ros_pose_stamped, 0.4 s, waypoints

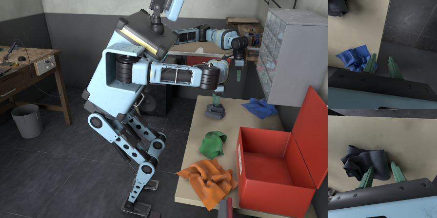R 449 96 30, 4 -13 -99, -29 95 -13, 48. L 567 266 135, 12 1 -99, 0 100 1, 35. Base. Camera 431 -1146 672, -19 85 -49, 97 22 0
right_pose: {position: {x: 0.4487, y: 0.0961, z: 0.0297}, orientation: {x: -0.146, y: 0.987, z: -0.067, w: 0.009}}
right_gripper: {position: 0.0478}
left_pose: {position: {x: 0.5668, y: 0.2662, z: 0.1351}, orientation: {x: 0.002, y: 0.998, z: 0.004, w: 0.058}}
left_gripper: {position: 0.0346}
base: {forward: 0.0000, left: 0.0000, turn_left: 0.000}

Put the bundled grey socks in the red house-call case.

right_pose: {position: {x: 0.4494, y: 0.0967, z: 0.0154}, orientation: {x: -0.145, y: 0.987, z: -0.065, w: 0.010}}
left_pose: {position: {x: 0.5681, y: 0.2674, z: 0.1352}, orientation: {x: -0.001, y: 0.999, z: -0.002, w: 0.048}}
base: {forward: 0.0000, left: -0.0001, turn_left: 0.000}
